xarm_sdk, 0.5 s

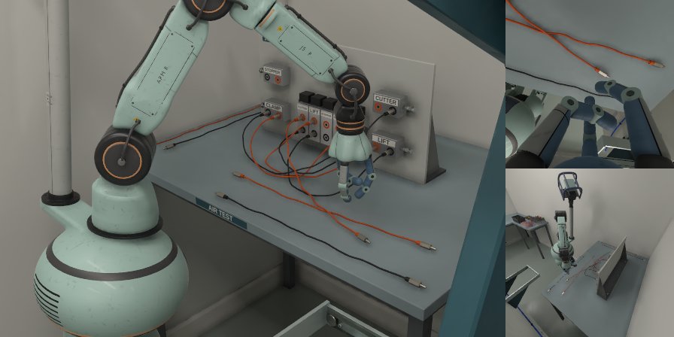R 347 -305 110, -1 -3 -100, -14 -99 3, 26, tips 0 28 102, 15 9 147, -15 8 147. Base. Camera -644 -1115 778, 59 68 -43, 74 -67 -4
arm.set_servo_cartesian([347.2, -305.0, 109.8, 178.0, 0.1, -8.0])
arm.set_gripper_position(156)
arm.move_thumb(0.0, 28.1, 102.2)
arm.move_index(15.3, 9.0, 146.6)
arm.move_middle(-14.9, 8.4, 146.5)
base.move(0.0, 0.0, 0.0)

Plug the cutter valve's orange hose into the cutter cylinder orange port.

arm.set_servo_cartesian([341.8, -323.1, 80.5, 177.6, 0.0, -7.9])
arm.set_gripper_position(155)
arm.move_thumb(0.0, 28.0, 102.0)
arm.move_index(15.7, 9.0, 147.0)
arm.move_middle(-15.5, 8.1, 145.9)
base.move(0.2, 0.0, 0.0)
